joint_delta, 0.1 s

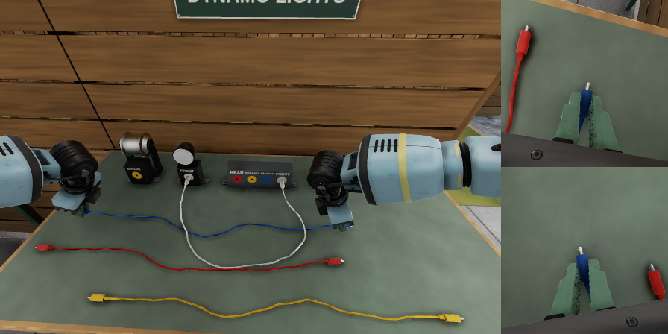R joints 117 25 -121 91 -94 84 -25, 509 -226 47, 1 -42 -91, -100 -1 0, 12. L joints 116 58 -119 87 -108 78 -56, 512 508 50, 2 42 -91, 100 0 2, 11. Torso joints 462. Base. Camera 162 5 538, 76 4 -65, 6 -100 0

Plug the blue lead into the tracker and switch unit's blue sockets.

R529528484532475477417488 L515484506552488509473489 B500500500
